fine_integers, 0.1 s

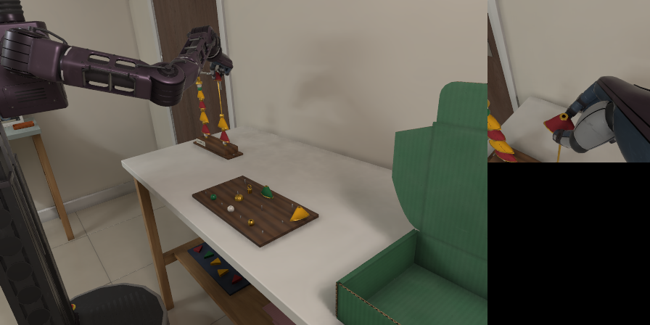R 616 21 296, -4 56 -83, 99 13 4, 7, tips 13 26 105, 13 52 106, 6 38 53, -8 35 47, -18 35 43. Base. Camera 110 -1112 458, 42 83 -38, 87 -48 -9
61591,2063,29615,-17459,-20066,-5775,659,1303,2568,10454,1277,5213,10556,556,3760,5295,-839,3477,4723,-1818,3477,4255,0,0,0

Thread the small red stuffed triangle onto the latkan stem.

61641,2055,29146,-17461,-20062,-5777,0,1423,3998,10029,1460,3860,10130,554,3762,5289,-870,3410,4803,-1789,3479,4240,3,24,0
